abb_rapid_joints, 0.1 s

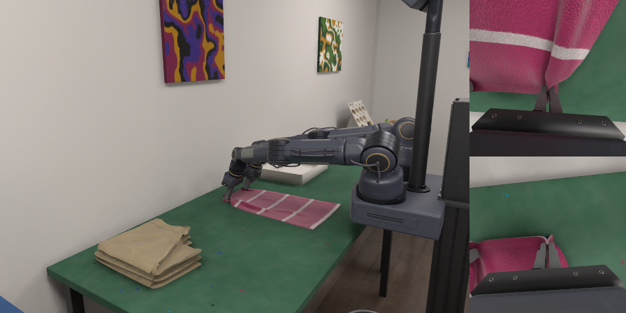R joints -25 105 -95 33 -96 -57 -5, 743 -71 825, 36 0 -93, -1 -100 0, 4. L joints 7 93 52 35 90 -58 -147, 744 90 823, 36 0 -93, 1 100 0, 5. Torso joints 586. Base. Camera -191 1393 1416, 55 -80 -24, -83 -56 -2
T_ROB_R: MoveAbsJ [-24.5,105.0,-95.2,33.2,-95.6,-56.9,-5.5], vmax, fine, tool0;
T_ROB_R: g_MoveTo 3.8;
T_ROB_L: MoveAbsJ [6.9,92.6,52.5,34.8,90.3,-57.9,-147.3], vmax, fine, tool0;
T_ROB_L: g_MoveTo 5.0;
Set_torso [586.1];
Set_base [0.0,0.0,0.0];

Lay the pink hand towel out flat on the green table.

T_ROB_R: MoveAbsJ [-24.8,105.1,-95.0,33.8,-95.4,-56.6,-5.9], vmax, fine, tool0;
T_ROB_R: g_MoveTo 18.8;
T_ROB_L: g_MoveTo 20.0;
Set_base [-0.2,0.0,0.0];
